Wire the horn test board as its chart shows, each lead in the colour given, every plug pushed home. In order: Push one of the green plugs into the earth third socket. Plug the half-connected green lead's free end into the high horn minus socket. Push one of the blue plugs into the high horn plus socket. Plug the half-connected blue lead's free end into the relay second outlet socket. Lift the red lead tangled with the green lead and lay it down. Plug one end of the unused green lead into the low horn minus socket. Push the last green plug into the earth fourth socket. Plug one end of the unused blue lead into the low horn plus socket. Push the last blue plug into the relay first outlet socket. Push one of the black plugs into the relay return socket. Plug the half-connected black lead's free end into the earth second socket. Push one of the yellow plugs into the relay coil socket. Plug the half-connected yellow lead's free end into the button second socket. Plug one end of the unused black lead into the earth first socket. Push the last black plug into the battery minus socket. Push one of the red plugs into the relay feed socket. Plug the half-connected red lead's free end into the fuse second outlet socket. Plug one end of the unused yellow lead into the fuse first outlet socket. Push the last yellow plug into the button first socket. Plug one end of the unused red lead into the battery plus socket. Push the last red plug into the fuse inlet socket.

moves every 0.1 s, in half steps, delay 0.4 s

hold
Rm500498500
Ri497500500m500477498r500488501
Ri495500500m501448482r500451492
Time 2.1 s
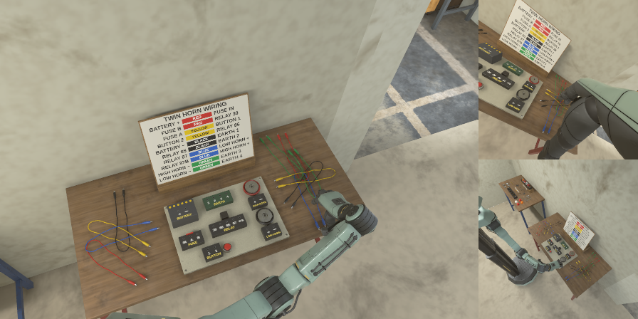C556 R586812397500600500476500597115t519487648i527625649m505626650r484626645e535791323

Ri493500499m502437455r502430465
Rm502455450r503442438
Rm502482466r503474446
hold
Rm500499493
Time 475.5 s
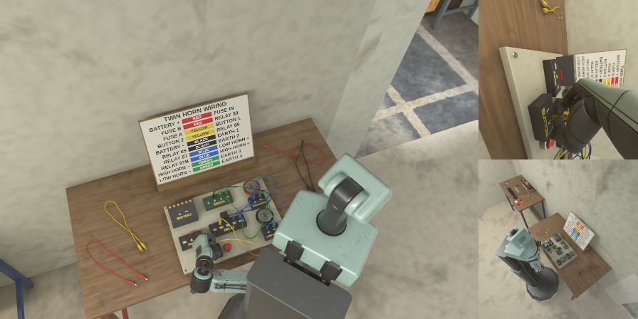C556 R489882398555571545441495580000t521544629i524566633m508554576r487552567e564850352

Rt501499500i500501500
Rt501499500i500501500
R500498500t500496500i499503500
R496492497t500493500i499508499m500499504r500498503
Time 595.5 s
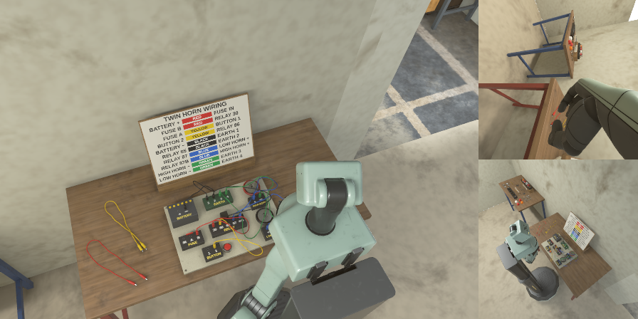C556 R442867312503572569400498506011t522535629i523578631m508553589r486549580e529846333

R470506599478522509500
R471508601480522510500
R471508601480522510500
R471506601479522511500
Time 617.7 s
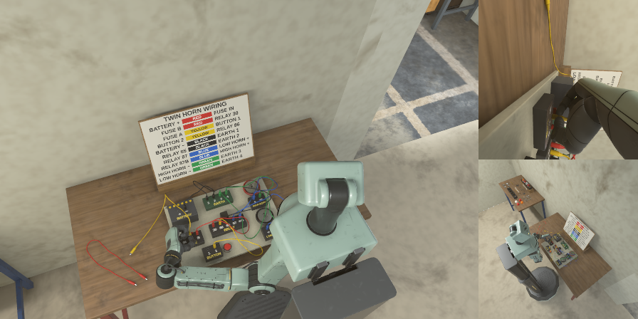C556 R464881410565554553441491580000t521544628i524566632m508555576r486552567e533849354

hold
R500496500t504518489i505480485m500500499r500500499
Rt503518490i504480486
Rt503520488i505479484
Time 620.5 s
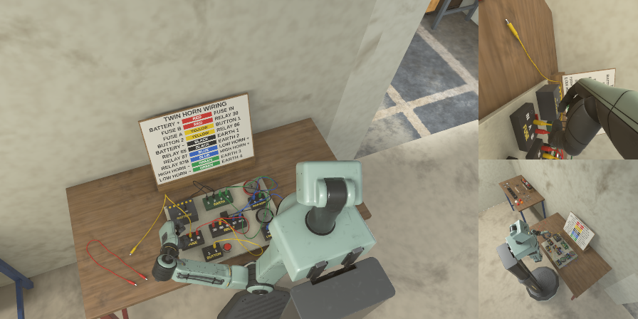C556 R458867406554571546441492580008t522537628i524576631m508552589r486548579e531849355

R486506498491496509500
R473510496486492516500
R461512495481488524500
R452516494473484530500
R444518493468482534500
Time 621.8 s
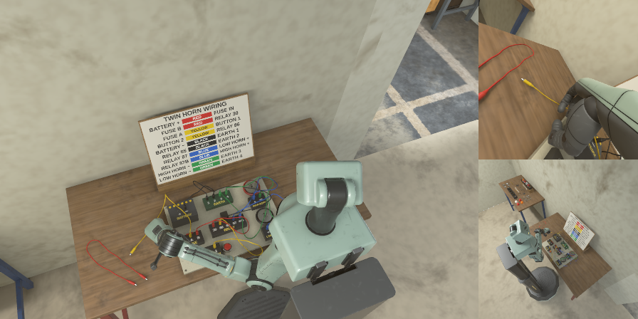C556 R431876403507599512425497566008t522537628i524576631m508552589r486548579e531848360

R429516550465488525500
R442512541472490519500
R462508531481494515500
R477506521488498508500
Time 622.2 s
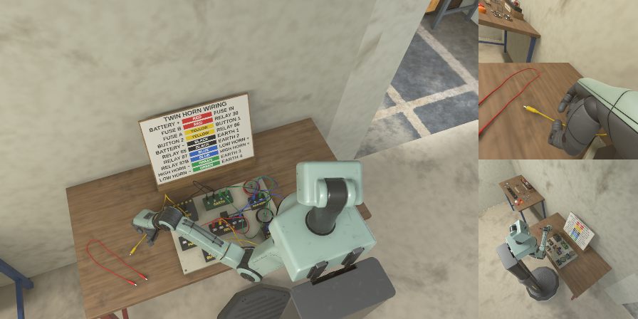C556 R413881411486597480418500557008t522537628i524576631m508552589r486548579e521845371

R488504508
R496500502499500503500
hold
hold
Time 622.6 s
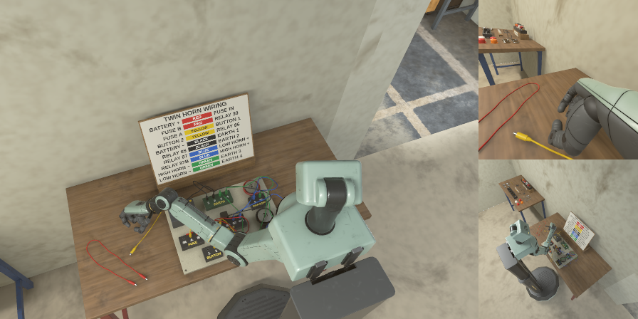C556 R401883418477589461414500552008t522537628i524576631m508552589r486548579e513840380

B499500501
B491500501
R500500500 B478500500
B466500499
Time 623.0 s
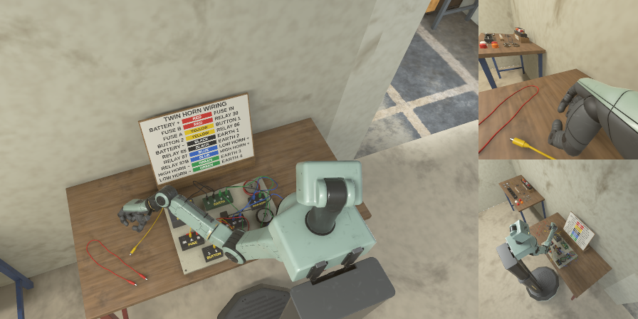C556 R400883419476588460414500551008t522537628i524576631m508552589r486548579e513840380

B462500499
B467500500
B480500500
hold
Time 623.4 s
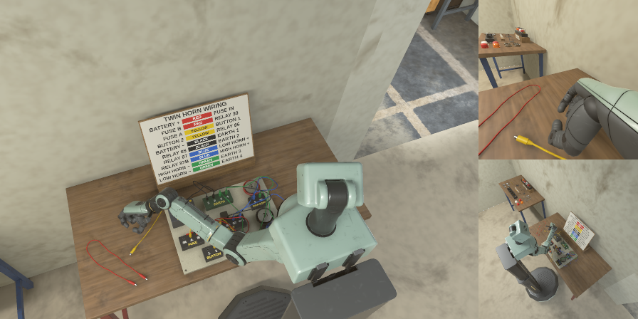C556 R402884414476588459414500551008t522537628i524576631m508552589r486548579e515839373

hold
hold
hold
hold
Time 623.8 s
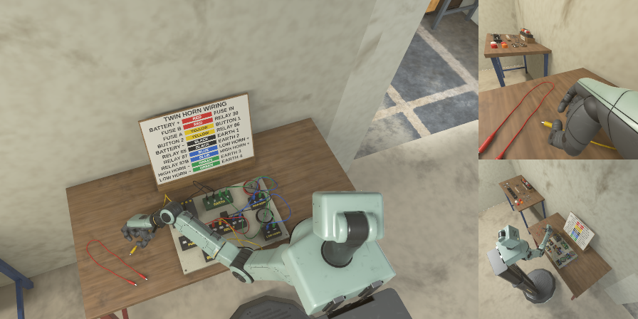C556 R407883401475589461414499551008t522537628i524576631m508552589r486548579e519840363

hold
hold
hold
hold
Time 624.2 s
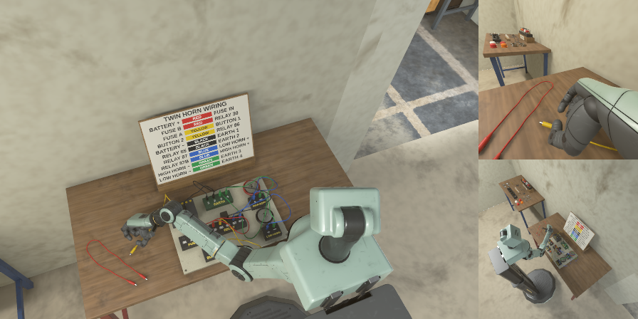C556 R406883402475588460414499551008t522537628i524576631m508552589r486548579e519840364

hold
R500502500
R500508500
R500512500
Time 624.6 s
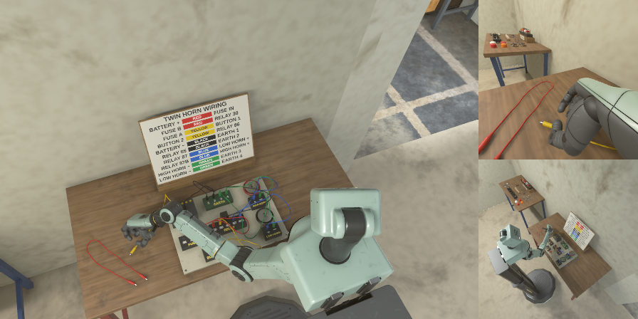C556 R406883402476588460414500551008t522537628i524576631m508552589r486548579e519840364

R499514498
R499516498
R499516498
R499514498
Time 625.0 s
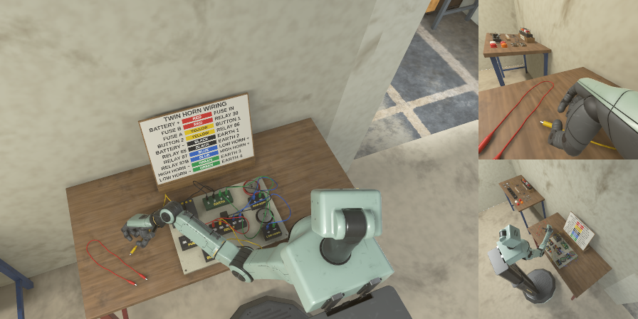C556 R406884402475588460414499551008t522537628i524576631m508552589r486548579e519840364

R500508500
R502504499
hold
hold
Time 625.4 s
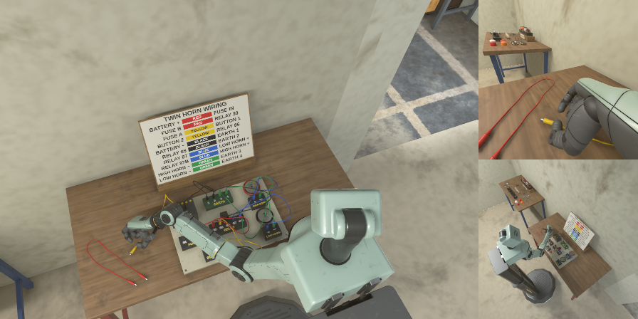C556 R406888402476588460414499551008t522537628i524576631m508552589r486548579e519840364

hold
R496504497
R496510493499500498500
R494516488
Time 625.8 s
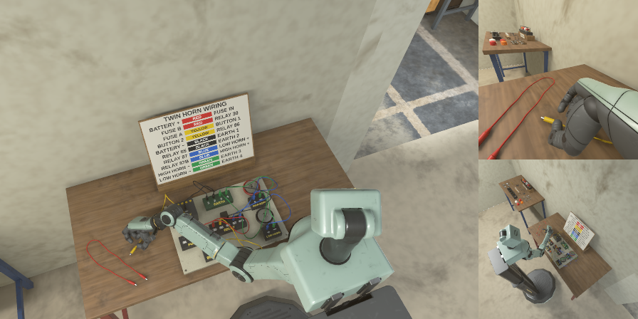C556 R406889402475588460414499551008t522537628i524576631m508552589r486548579e519840363

R493520486500498500500
R494522489
R497522495
R499516498
R502510499
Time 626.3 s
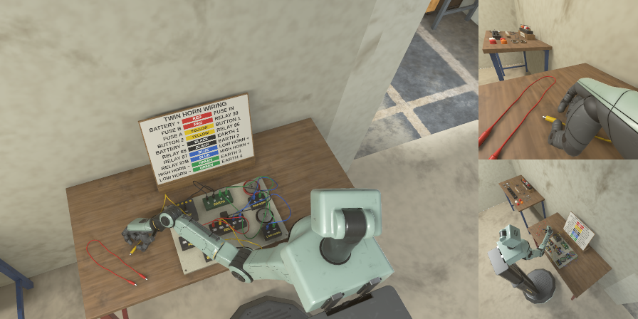C556 R405891400476588460414500551008t522537628i524576631m508552589r486548579e518839363

hold
hold
R500504500t500502501i500496500
Rt499504501i500495500
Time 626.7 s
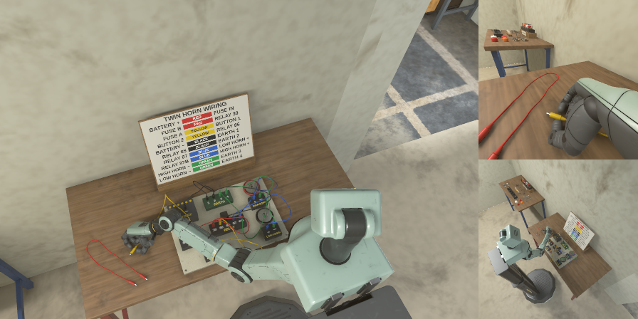C556 R404895399476588459414500551008t522537628i524576631m508552589r486548579e518839363

Ri500495500
Rt499503500i500495500
Ri501495500
R500506500t500503500i501495500
Rt500503500i501495500
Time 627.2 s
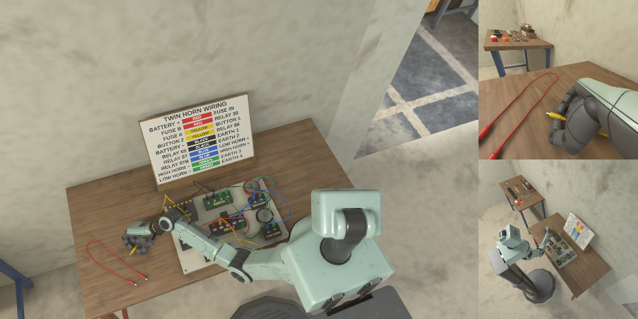C556 R404895399476588460414500551003t523540629i524571631m508552589r486548579e518839363

Rt499499500i500499499
Rt499501499i500498498m500500499r500500499
Rt500503498i501496497m500500496r500500497
Rt500505498r500500496
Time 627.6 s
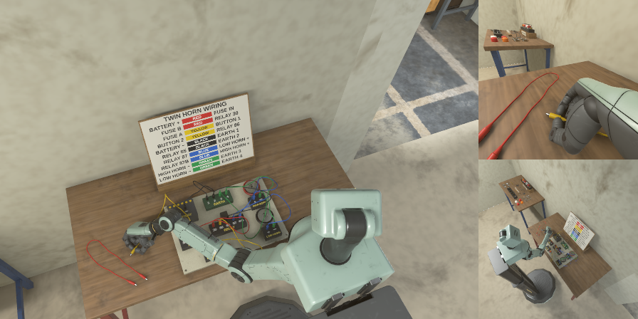C556 R404895399476588460414500551000t523542629i525566631m508552589r486548579e518839363

Rm500500496
R500502500t500505499i501495498m500500496r500500497
R500500500i500495498m500500496r500500497
Rm500500496r500501497
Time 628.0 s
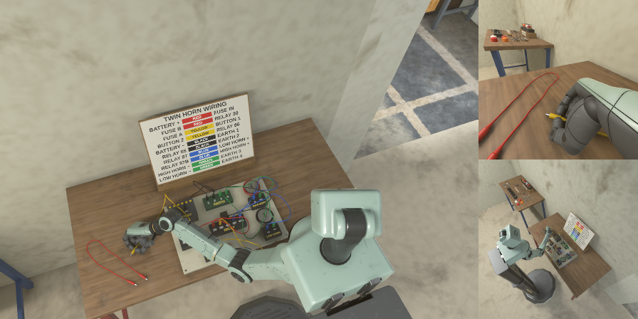C556 R404895398476588460414500551000t523542627i525565630m508552586r486549577e518839363

R500500500t500506498i501494498m500500496r500501497
R500496500t500505498i501495498m500500496r500501497
R500488500r500501497
R500480500t500503499i500497498m500501498
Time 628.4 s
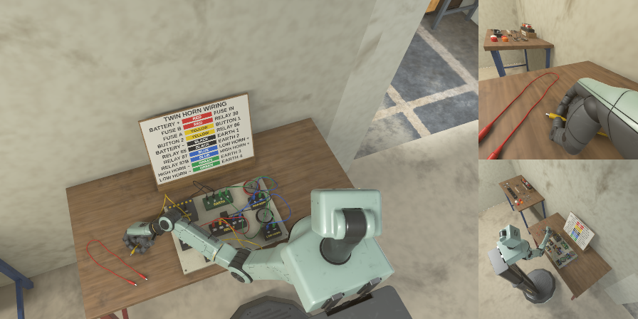C556 R404895398476588460414500551000t523542628i525565630m508552581r486549573e518839363

R500476500m500501501r500501500
R500472500i500498499m500501502r500500501
R500468500m500500503r500500502
R500472500
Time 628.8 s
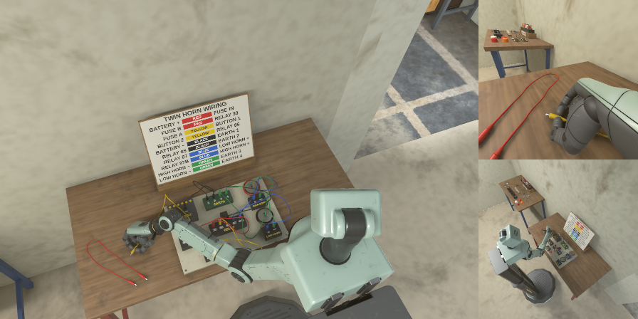C556 R404893399476588460414500551000t523542628i525565631m508553577r486550569e518840363

R500480500
R500488500
hold
hold
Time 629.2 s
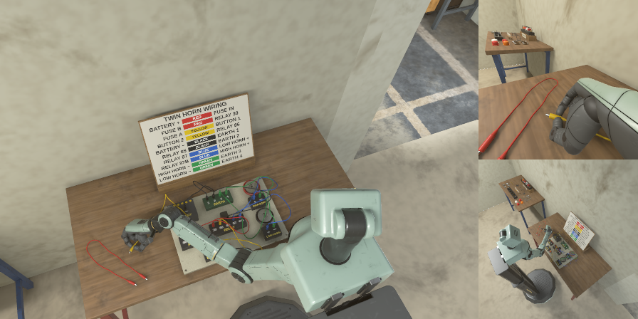C556 R404887398476588460414500551000t523542628i525566631m508553580r486550571e518840363

hold
R501488502501502502500t501504499i501496498
R502472504503506501500t501504498m500500499r500500499
R501448506506510503500t500505498i501495497m500501498r500501498
R502430508509514504500m500501497r500501497
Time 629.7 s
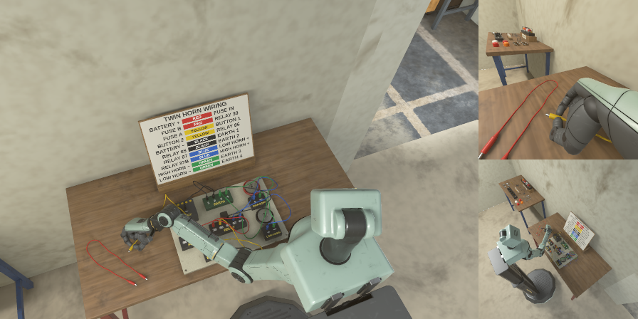C556 R404885398476588460414500551000t523542628i525566631m508553580r486550571e518840363

R503416510510518506500t500506498i501494497
R504408512512518505500t501507497i501493497m500500498
R504404512512518505500t501508497i501492496
R502404512511520503500t501509496i502491495
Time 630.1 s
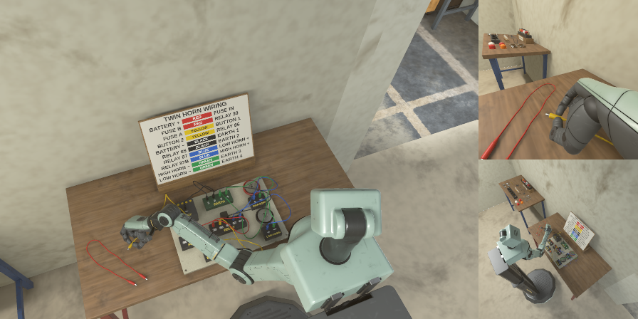C556 R404877400472589464417496556000t523542629i525565631m508554578r486551570e520841361

R502404512511520503500t501510495r500500499
R502402512513520504500i502490494
R505404513513520502500
R507406514513520502500
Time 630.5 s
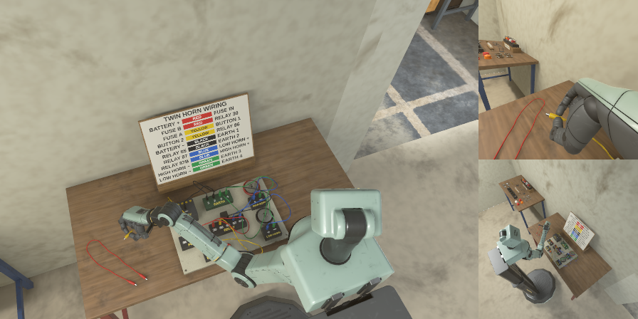C556 R405857403464590476426488566000t523543629i525565631m508554576r486551568e519841359

R516408519513520500500
R525412523515520499500
R535414529514520497500
R546418532513522495500
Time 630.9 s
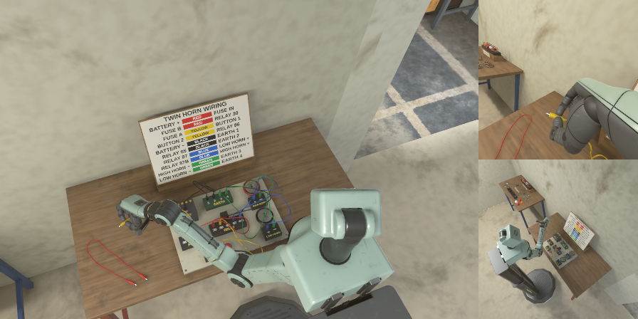C556 R406836407459591491438479576000t523543629i525565631m508554576r486551567e514839359

R549418533515522494500
R549418533515522494500
R547418534514522493500
R548418536514522493500
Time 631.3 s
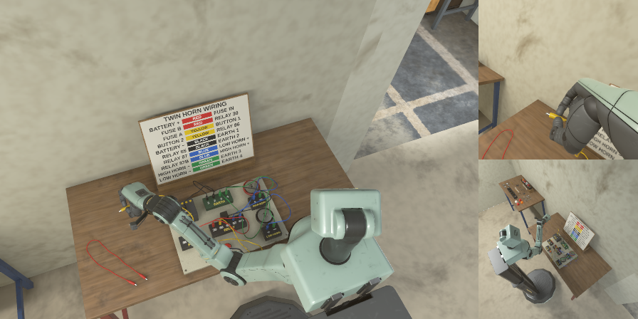C556 R412816413459591507450471582000t523543629i525565631m508554576r486551567e508835361

R548418536514522493500
R550422535513522491500
R556432534513522491500
R564446532512524489500
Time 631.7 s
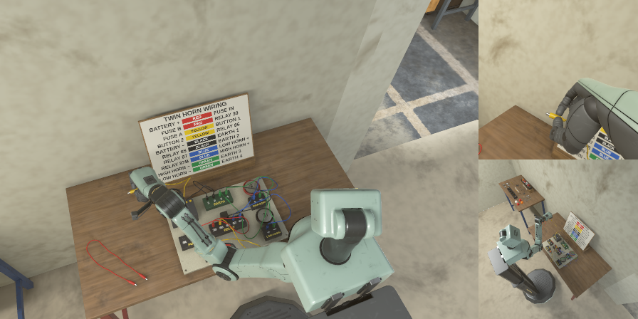C556 R423798421464590523464463586000t523543629i525565631m508554576r486551567e500830364

R577470532510526488500
R586488532509526486500
R595502532508524485500
R600510532508526485500
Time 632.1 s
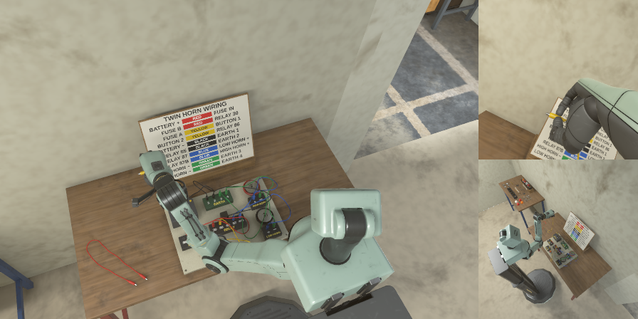C556 R436782429474589537476456587000t523543629i525565631m508554576r486551567e493823368

R600514532505526484500
R600514532505526484500
R600512532505526484500
R599516530503526485500
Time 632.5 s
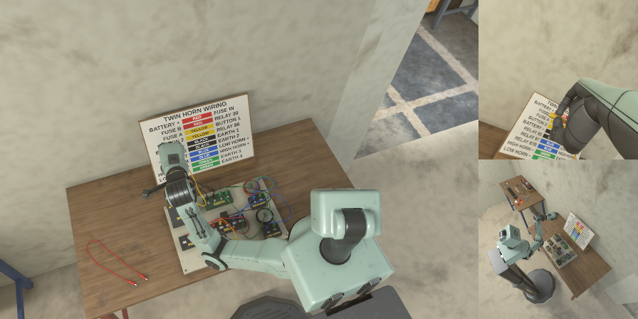C556 R456780436489588546489453587000t523543629i525565631m508554576r486551567e497825370

R595524523501526484500
R591536516499524485500
R589548506497520486500
R584558497494518485500
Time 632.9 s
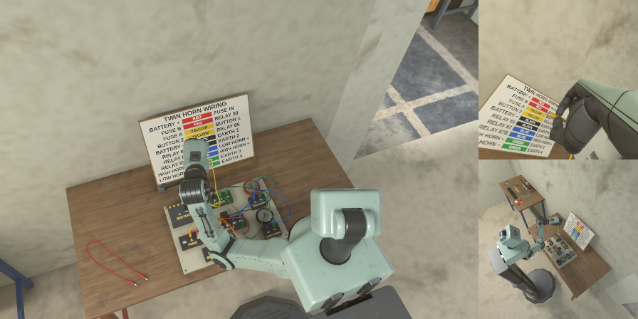C556 R478783443507586550501450586000t523543629i525565631m508554576r486551567e504829372

R582562493493518486500
R581564492492518488500
R580566490492516488500
R580564490491516487500
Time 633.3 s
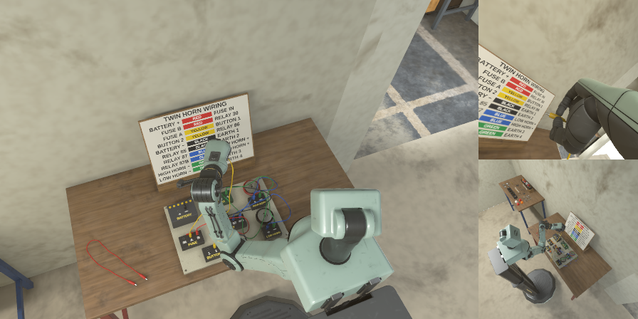C556 R499791445524585546510450586000t523543629i525565631m508554576r486551567e516836370

R579564488489516488500
R571564486490512489500t501509496i502491495
R548564475489506492500t501510495i502490494
R522566464488500495500t501508496i502492495
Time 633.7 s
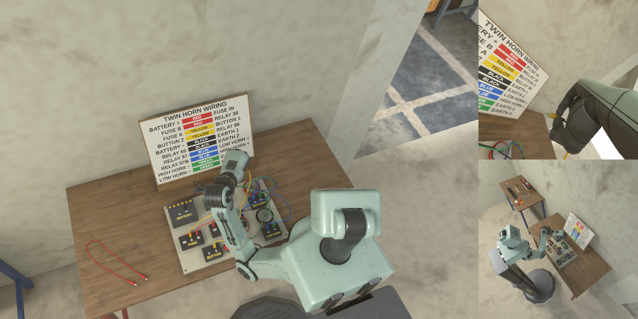C556 R518806443537585538517454587000t523543629i525565631m508554576r486551567e530844362

R492566450487490498500t501509496i502491495
R470566439485484501500t501506497i501493496
R459566434485482501500i500494497
R455566435484480499500i501493496
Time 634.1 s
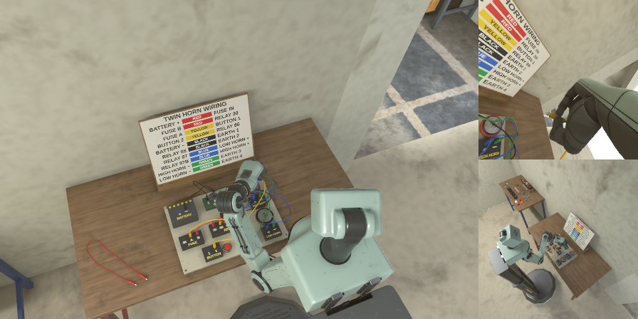C556 R531820438545585528520460589000t523543629i525565631m508554576r486551567e542848352

R449566436483478498500t501507497
R442562440485476497500t501508496i502492495
R434558446486474494500t501509496i502491495
R427556450487472489500t501510495i502490494
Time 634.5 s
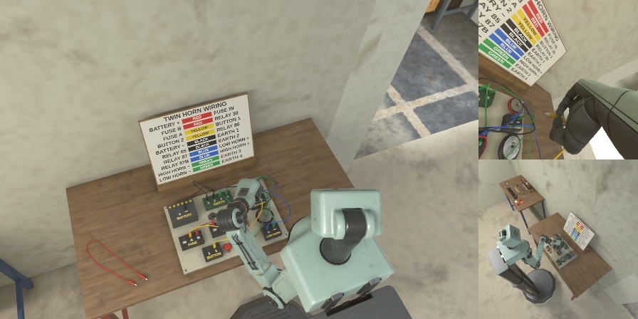C556 R525835425542587525509469595000t523543629i525565631m508554576r486551567e552850340

R421554451488472486500
R417554453490472485500
R417554453490470485500
R420552454492470484500
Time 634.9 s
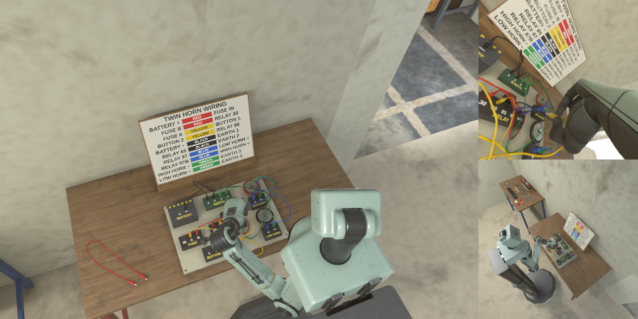C556 R512848412543587523490479597000t523543629i526565631m508554576r486551567e558850336

R430550460494474488500
R443548469495480491500
R463542481497486495500
R479538490496492497500
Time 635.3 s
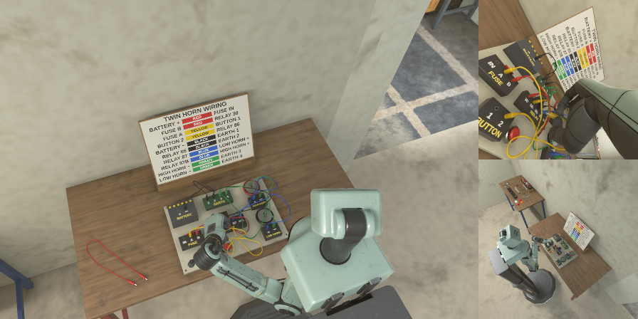C556 R495860402548583528467488593000t523543629i526565631m508554576r486551567e555850338

R491534496
R497528499t501507497i500493496
R500520500t501504498i500495497
R500512500
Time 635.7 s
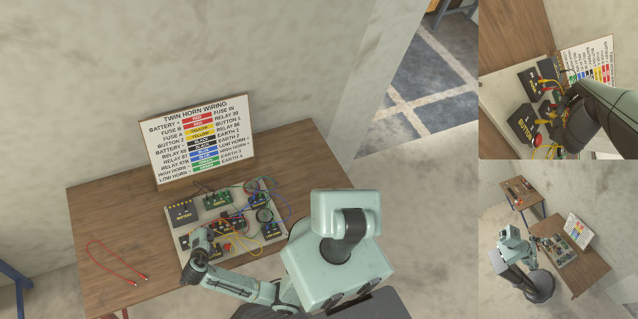C556 R485870396551580533454493588000t523543629i526565631m508554576r486551567e554850338

hold
Rt500505498
hold
R500500500
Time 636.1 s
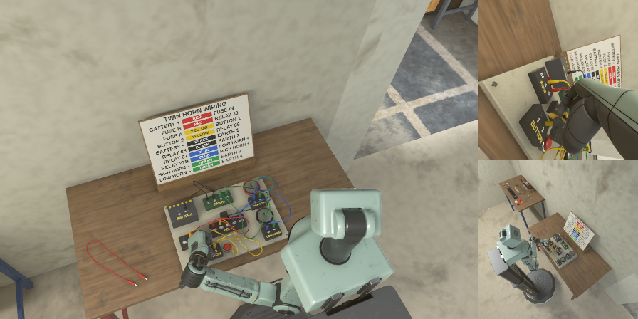C556 R484875395550580532453494588000t523542629i525565631m508554576r486551567e555850338

hold
R500500500499498503500
R503498501498498505500
R504498500497498508500
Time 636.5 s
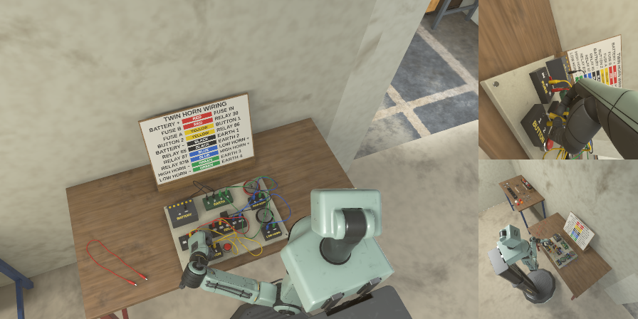C556 R484876395550580532453494588000t523542629i525565631m508554576r486551567e555850338

R504498500497500508500
hold
hold
hold
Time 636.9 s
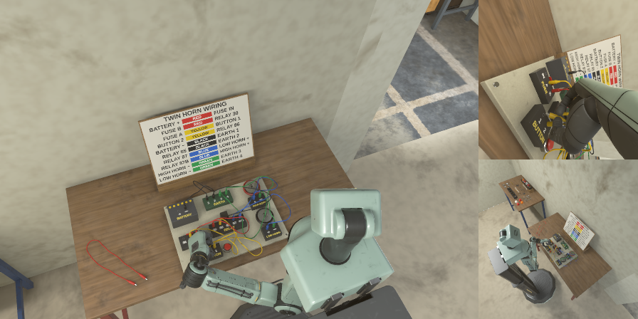C556 R484876395548582532453493588000t523542629i525565631m508554576r486551567e557850337

R499506503503500492500
R499510507504500487500
R499510507505500484500
R499510507505502484500
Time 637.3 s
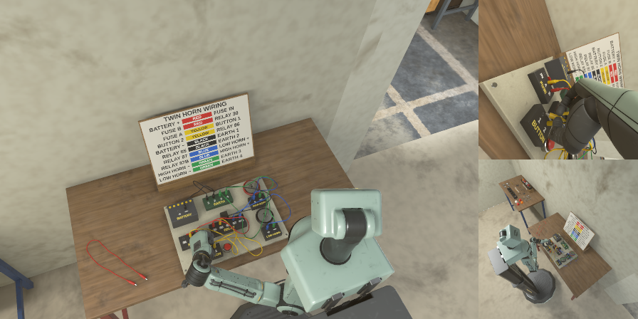C556 R485875395545584531453493588000t523542629i525565631m508554576r486551567e558850337

R501508506504502491500
R503506505
R505506506
R505506506
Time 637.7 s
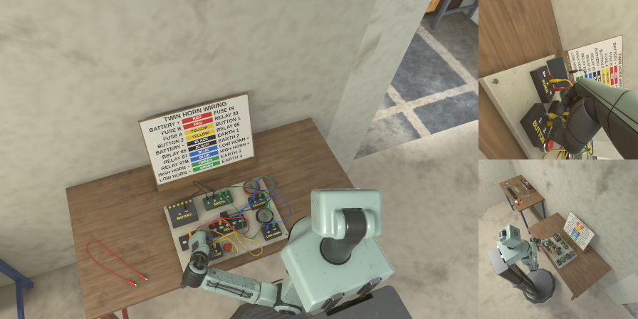C556 R485877397553578534452495588000t523542629i525565631m508554576r486551567e554850338

R502504504
R501504502
hold
R500502500501500497500t502506497
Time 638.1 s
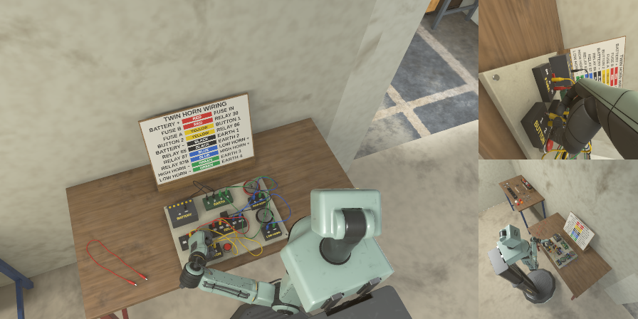C556 R486879398556576534453495588000t523542629i525565631m508554576r486551567e554850338

R496500497503500494500t501505498i500496498
R491500496506500490500
R490500494505500488500i501496498
R490500494505500488500i501495498
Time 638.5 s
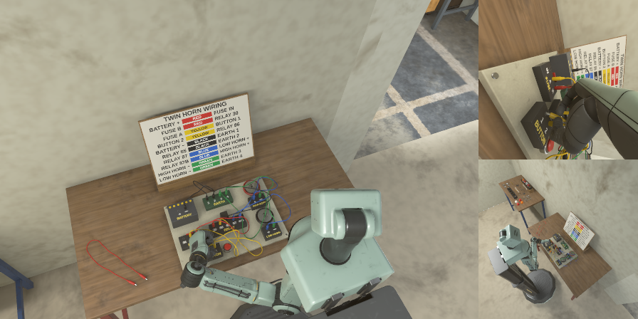C556 R486879399556576534453495588000t523542629i525565631m508554576r486551567e554850338

R489500492507500487500t502507497i501494497
R490502494507502487500i501493496
R490504494507502487500t502508496i501492496
R488504495505500488500t502509495i502491495
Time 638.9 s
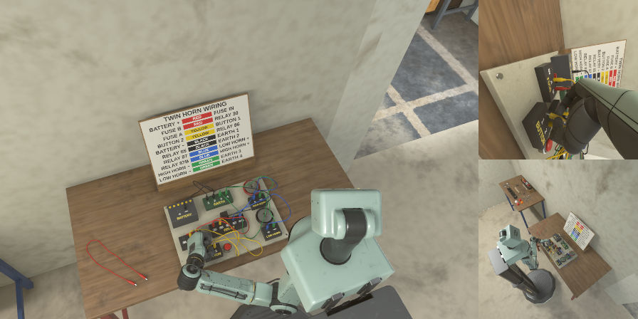C556 R485879398561570537453495588000t522542629i525565631m508554576r486551567e550850338

R492504497503500492500t502510495
hold
Ri502490494
hold
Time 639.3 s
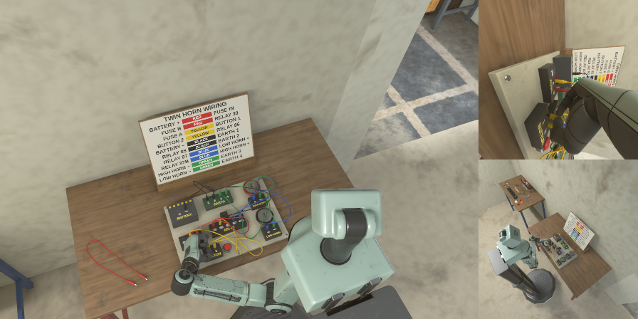C556 R483878396567562540453494588000t522543629i525565631m508554576r486551567e545850339

Rt503513494i502488493r500500501
Rt504520489i503481487m500500501
Rt505523486i504478484
R502504495t505524486i504477484
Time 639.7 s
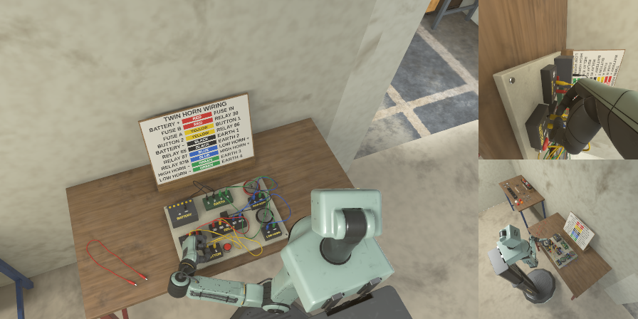C556 R482878396569560541453495588000t522543628i525565631m508554576r486551567e545850339

R503504494m500500499
R501506497501500497500i505477483r500500499
R501506502503500494500
R502506499503500494500
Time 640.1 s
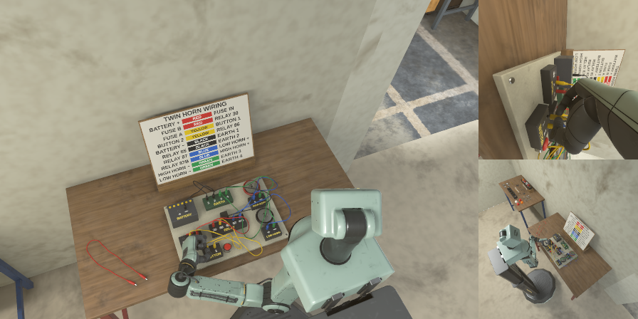C556 R482878396569560541453495588000t522543629i525566632m508554577r486551568e545850339

R503506496502500495500
R503506501
R500506504
R502506499499500503500
